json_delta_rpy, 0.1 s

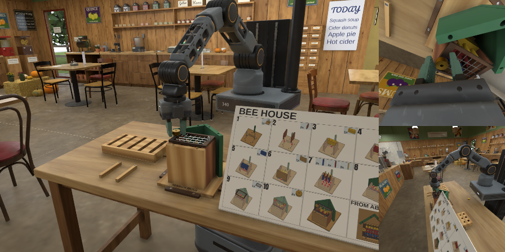R 611 23 172, 0 0 -100, -81 59 0, 33. Base. Camera 1210 562 468, -74 -59 -33, -62 78 -3

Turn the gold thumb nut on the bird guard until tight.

{"arm": {"position": {"x": 0.1, "y": 0.3, "z": -0.2}, "rotation": {"roll": 0.0, "pitch": 0.0, "yaw": 11.8}}}
